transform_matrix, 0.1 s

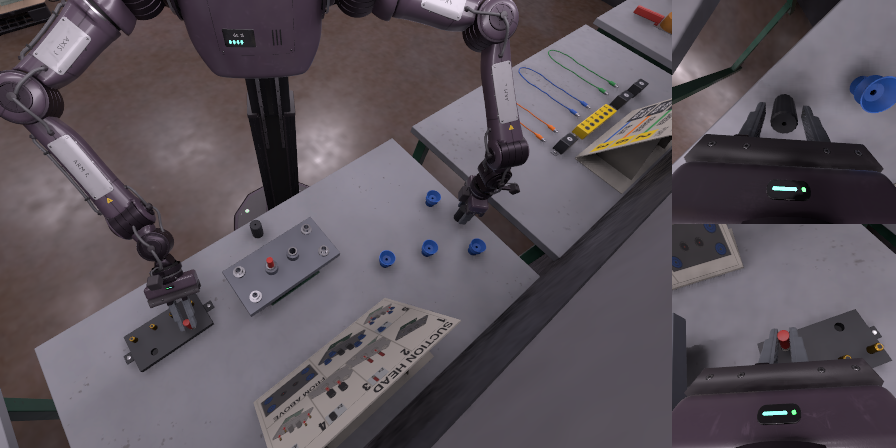R 622 -228 57, 75 19 -64, 25 -97 0, 15. L 366 572 33, 0 0 -100, 96 -27 0, 52. Base. Camera 843 54 923, -47 12 -88, 13 99 6
right matrix: 0.618 0.249 0.746 0.622 0.156 -0.969 0.193 -0.228 0.771 -0.003 -0.637 0.057; gripper: 0.015
left matrix: 0.269 0.963 0.001 0.366 0.963 -0.269 -0.004 0.572 -0.003 0.002 -1.000 0.033; gripper: 0.052
base: 0.000 0.000 0.000

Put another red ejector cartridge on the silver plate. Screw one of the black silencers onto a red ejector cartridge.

right matrix: 0.618 0.249 0.746 0.621 0.157 -0.969 0.193 -0.228 0.770 -0.003 -0.638 0.055; gripper: 0.000
left matrix: 0.269 0.963 0.003 0.365 0.963 -0.269 0.000 0.571 0.001 0.003 -1.000 0.033; gripper: 0.017
